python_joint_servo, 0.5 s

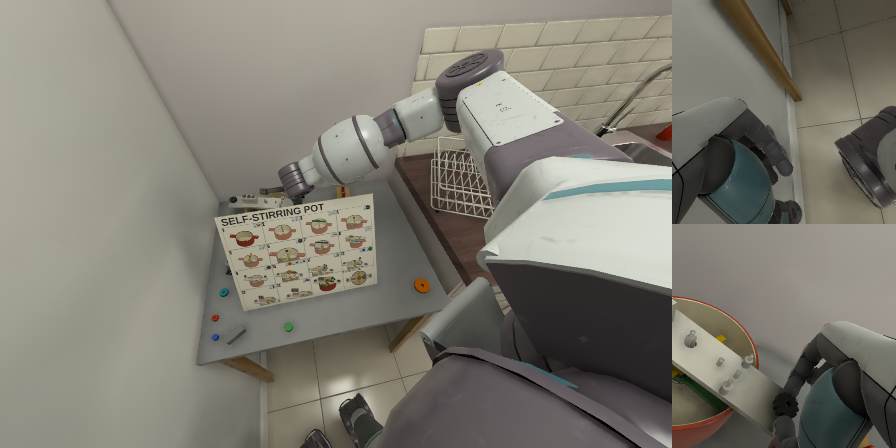R joints 96 49 -119 105 35 -68 111, 690 -298 889, 4 -2 -100, 84 -53 4, 12, tips 24 35 133, 27 79 136, 9 55 88. L joints -37 18 -9 114 2 -55 19, 80 221 561, -45 -1 -89, -89 0 45, 30, tips 21 -33 153, 30 -83 154, 6 -83 155. Torso joints 557. Base. Head -36 51. Camera 105 -45 1532, 51 -37 -78, -59 -81 0
right.servo_j([1.682, 0.863, -2.085, 1.828, 0.619, -1.187, 1.936])
right.gripper.move(0.012)
right.move_thumb(0.024, 0.035, 0.133)
right.move_index(0.027, 0.079, 0.136)
right.move_middle(0.009, 0.055, 0.088)
left.servo_j([-0.648, 0.310, -0.161, 1.989, 0.041, -0.963, 0.331])
left.gripper.move(0.030)
left.move_thumb(0.021, -0.033, 0.153)
left.move_index(0.030, -0.083, 0.154)
left.move_middle(0.006, -0.083, 0.155)
torso.move(0.557)
base.move(0.000, 0.000, 0.000)
head.move(-0.628, 0.891)

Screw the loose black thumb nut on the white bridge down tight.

right.servo_j([1.683, 0.862, -2.085, 1.827, 0.620, -1.188, 1.935])
right.gripper.move(0.005)
right.move_thumb(0.008, 0.040, 0.133)
right.move_index(0.041, 0.074, 0.135)
left.move_index(0.030, -0.084, 0.155)
